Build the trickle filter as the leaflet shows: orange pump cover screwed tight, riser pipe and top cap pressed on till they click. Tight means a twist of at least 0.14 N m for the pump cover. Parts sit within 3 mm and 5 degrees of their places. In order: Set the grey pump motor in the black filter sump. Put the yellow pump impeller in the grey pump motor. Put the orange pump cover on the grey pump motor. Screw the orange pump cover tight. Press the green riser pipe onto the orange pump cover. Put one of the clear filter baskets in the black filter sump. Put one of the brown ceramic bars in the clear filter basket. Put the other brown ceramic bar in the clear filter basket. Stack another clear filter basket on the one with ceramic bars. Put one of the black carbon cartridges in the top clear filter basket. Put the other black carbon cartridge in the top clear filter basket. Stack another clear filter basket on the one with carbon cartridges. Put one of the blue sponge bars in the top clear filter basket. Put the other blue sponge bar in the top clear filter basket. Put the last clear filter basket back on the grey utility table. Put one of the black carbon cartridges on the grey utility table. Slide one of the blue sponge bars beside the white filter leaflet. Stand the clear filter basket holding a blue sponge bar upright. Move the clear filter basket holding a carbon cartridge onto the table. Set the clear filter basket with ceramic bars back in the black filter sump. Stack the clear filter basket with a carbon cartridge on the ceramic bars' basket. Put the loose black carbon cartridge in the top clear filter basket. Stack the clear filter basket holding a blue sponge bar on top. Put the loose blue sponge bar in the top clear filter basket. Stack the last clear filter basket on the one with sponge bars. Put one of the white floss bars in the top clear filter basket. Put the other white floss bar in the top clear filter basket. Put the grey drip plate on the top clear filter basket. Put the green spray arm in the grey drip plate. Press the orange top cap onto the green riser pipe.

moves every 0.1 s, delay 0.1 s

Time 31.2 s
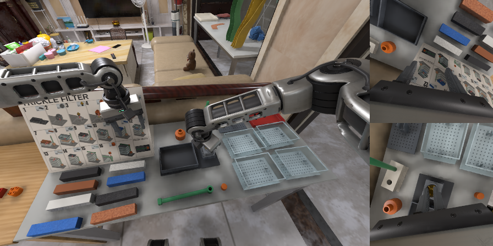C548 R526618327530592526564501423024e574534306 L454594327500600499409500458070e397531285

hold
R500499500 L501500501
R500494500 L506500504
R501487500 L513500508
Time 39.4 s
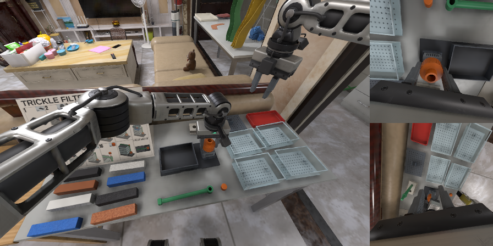C548 R564567345500600500564501423036e607514287 L527619327501600500400501504049e462546300

L499501500500551500500
L499501501500551500500
L499500501500551501500
L499500501500551501500
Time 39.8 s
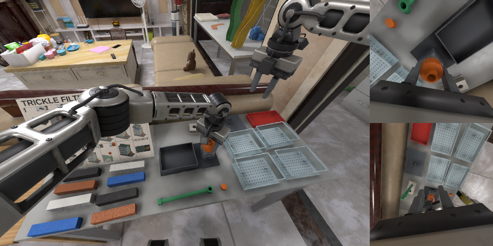C548 R564567345500600501564501423036e607514287 L527619327500600499424500565049e462545300

L499500501501551500500
L500500501501551500500
L500500502500551500500
L500500501500551500500
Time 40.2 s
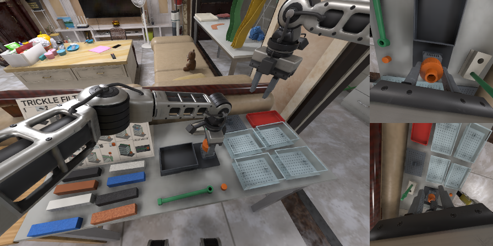C548 R564567345500600500564500423036e607514287 L526619327499600500499500600049e463545300

L500500501501551500500
L500500501501551500500
L500500501500551500500
L501500501500551499500
